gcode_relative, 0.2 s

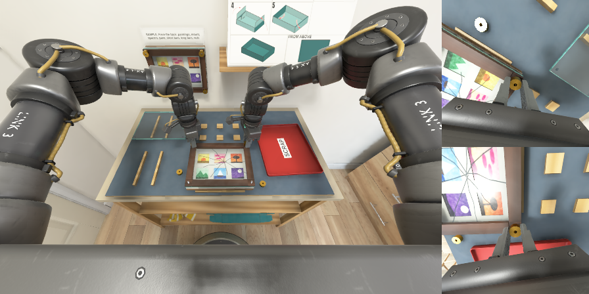R 546 -117 79, 0 0 -100, 98 20 0, 22. L 545 127 80, 1 0 -100, 94 34 1, 22. Base. Head 0 53. Camera 125 0 596, 61 0 -79, 0 -100 0

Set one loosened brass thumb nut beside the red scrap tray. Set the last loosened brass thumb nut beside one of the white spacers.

T1 G91 G1 X0.7 Y0.1 Z0.1 A0.0 B-0.1 C24.0 S0.2
T2 G91 G1 X-0.9 Y-0.3 Z0.5 A0.1 B-0.1 C24.0 S0.2
